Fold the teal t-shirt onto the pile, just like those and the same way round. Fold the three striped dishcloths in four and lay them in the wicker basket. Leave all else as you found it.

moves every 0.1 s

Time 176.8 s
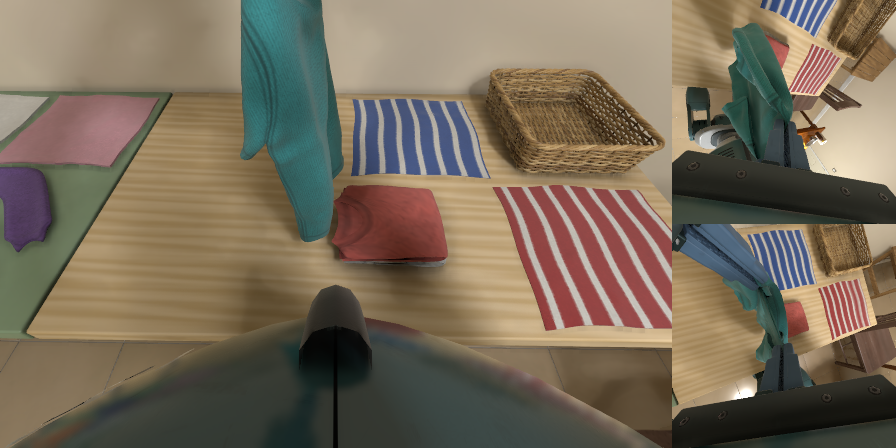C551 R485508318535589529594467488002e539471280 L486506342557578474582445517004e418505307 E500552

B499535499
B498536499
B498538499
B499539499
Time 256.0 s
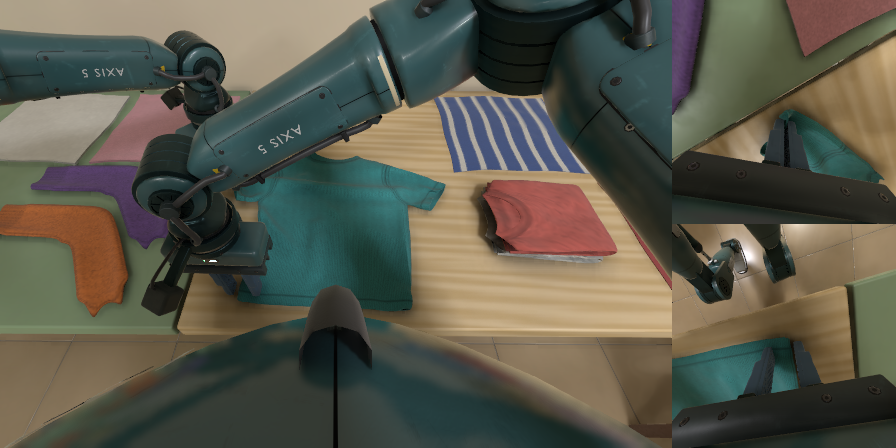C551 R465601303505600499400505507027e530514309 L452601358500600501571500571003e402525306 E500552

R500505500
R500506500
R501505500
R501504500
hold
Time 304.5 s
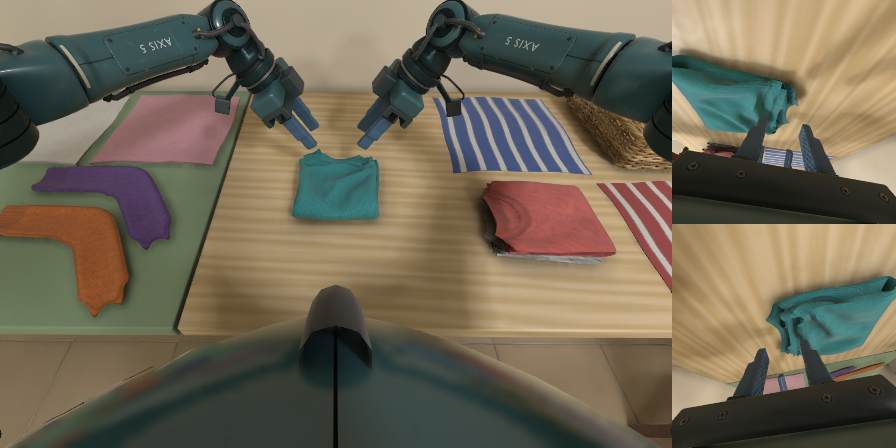C551 R510588375446584503495500400042e581534310 L489588376554584503504494600042e417535313 E500552

R500500498 L501500498 B501500500
R501500495 L501500496 B504500501
R502500492500501500500 L501500493 B507500502
R502501490e512495496 L502501491 B510500502
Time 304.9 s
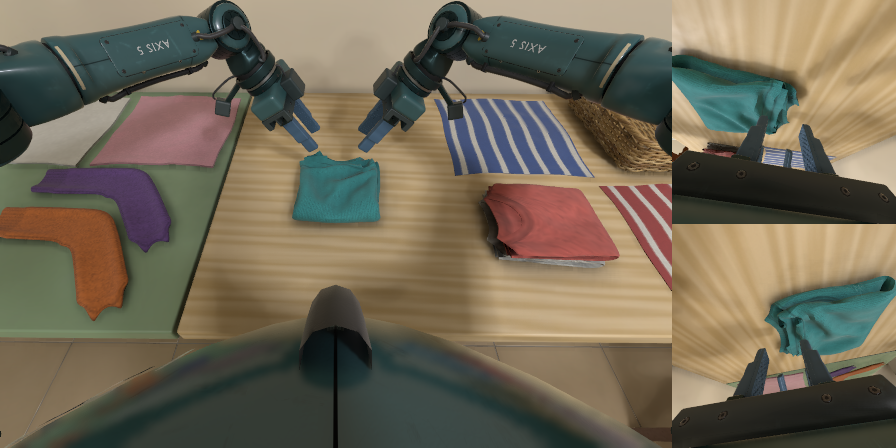C551 R511588372446584503495500400042e584534309 L490588373554584503504494600042e416535312 E500552

R503500489e511495495 L502500489500501500500 B512500503
R502500488e512496494 L503500488 B513499503
R502500489 L502500490 B511499503
R502500492 L502499492 B508500502
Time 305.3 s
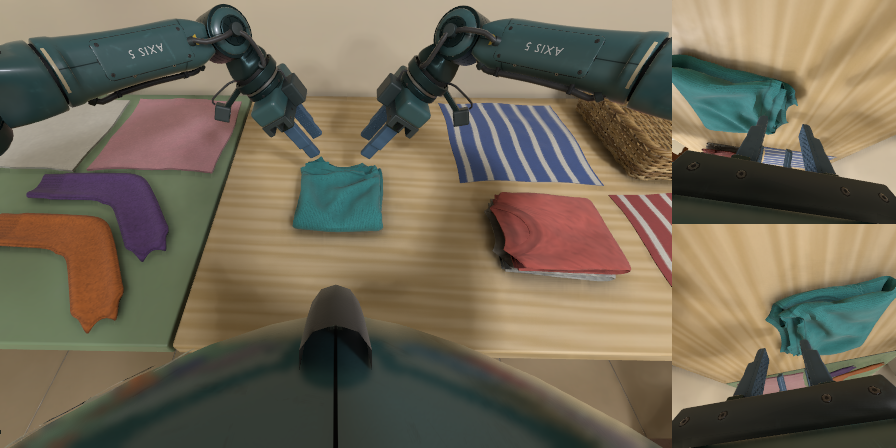C551 R511588367446584503494500400042e588532307 L491587369555584502505494600042e412534311 E500552

R501500495500501500500 L501500495 B505500501
hold
hold
hold
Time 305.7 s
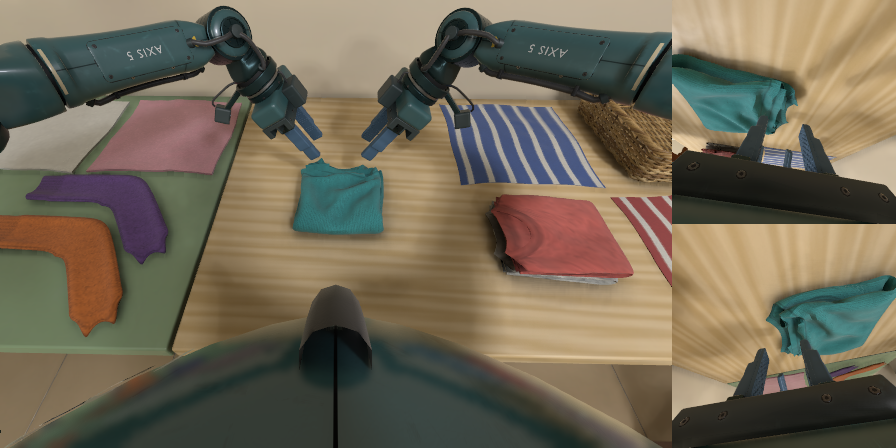C551 R512588367446584504494501400042e589532307 L491588368555584502505494600042e412534311 E500552

R500500500
hold
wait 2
R500502499498500499505 L500502499498500501505
R500505498496500499513 L499505498495500502513
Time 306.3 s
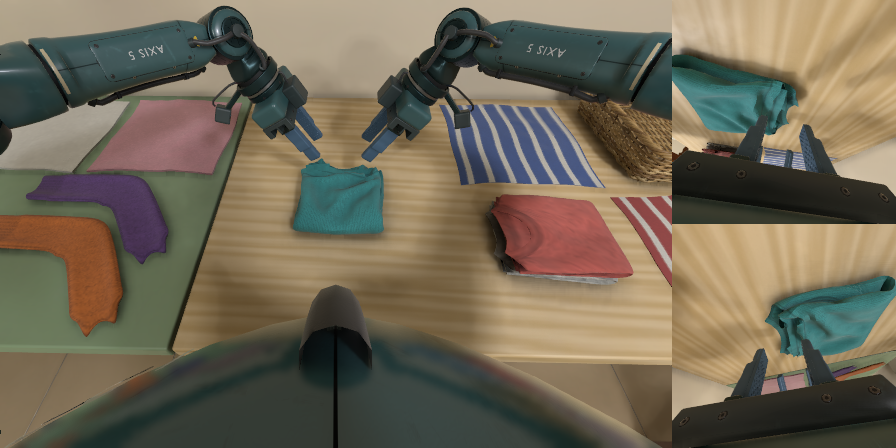C551 R512588366446584502494499400050e589532307 L491588368554584501505496600048e412534311 E500552

R500508498494499498500 L499508497493500503500
R500509498492499497508 L499509496492500503510
R500508498492499497500 L498509496492500503500
R500508497492499498508 L498509496492500503508
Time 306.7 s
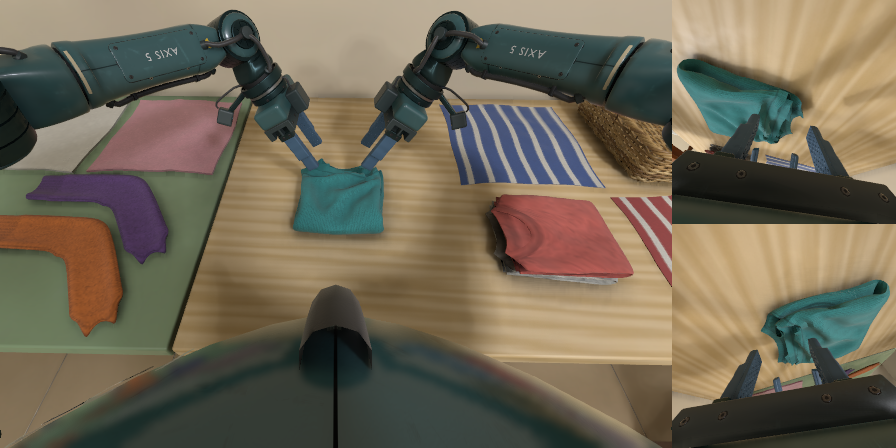C551 R512592366449586492495488401067e584533309 L490592366550586491505507600067e416536313 E500552

R500509497492499498500 L499508496491500503500
R500509497493499497505 L499508496491500503505
R500507498494499497500 L499507497493500503500
R500505498495500498500 L499505497495500503500
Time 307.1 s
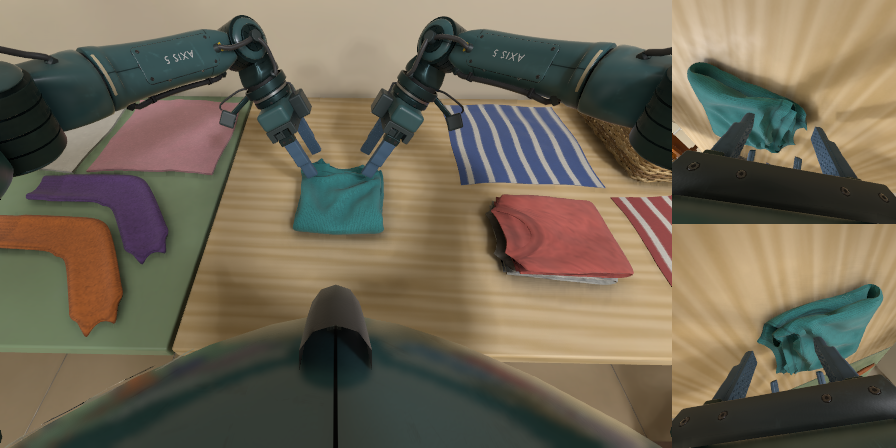C551 R512595364452586483496478403076e579536311 L490595365546587481505519598076e422537314 E500552

R500503499497500499500 L500503498497500502500
hold
R500500500
hold
hold
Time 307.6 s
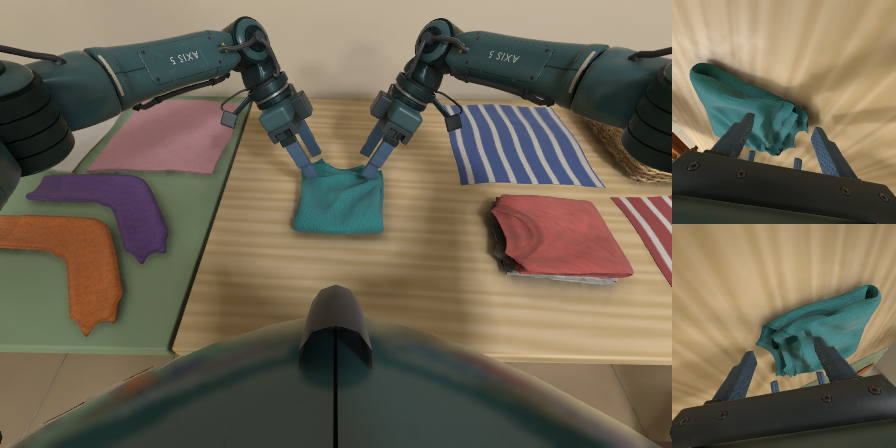C551 R512596364453586481495476403076e578536312 L490596365545587480504521598076e423538314 E500552

R500502501 L499503502
R500505502 L499506503
R499507501499500500500 L500508502
R499507500 L501507500
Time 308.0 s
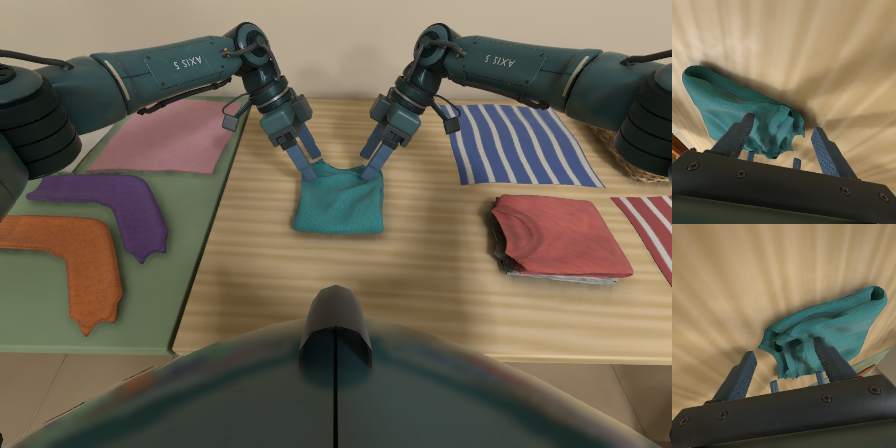C551 R511598364453586480495475403076e577537312 L490598365545587480504521598076e424539314 E500552

R500505500 L500506500
R501504501500500500496 L500504500500500500496
R500503501 L500503501
R500502501500500500496 L500502502499500500496
